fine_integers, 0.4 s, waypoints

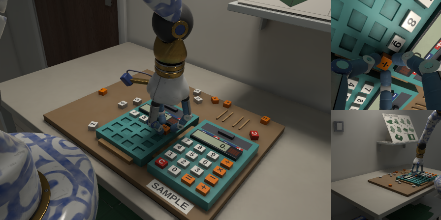R 437 -5 862, 8 7 -99, 100 0 8, 20, tips 0 -17 147, 16 10 147, -17 10 146. Base. Camera 17 -328 1252, 66 51 -55, 64 -77 5
43686,-517,86249,22154,22143,1666,2033,0,-1691,14659,1572,952,14650,-1666,956,14601,0,0,0

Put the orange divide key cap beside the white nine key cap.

43723,-522,86041,22267,22229,265,535,0,-1080,14418,862,501,14315,-927,511,14277,-6,9,0
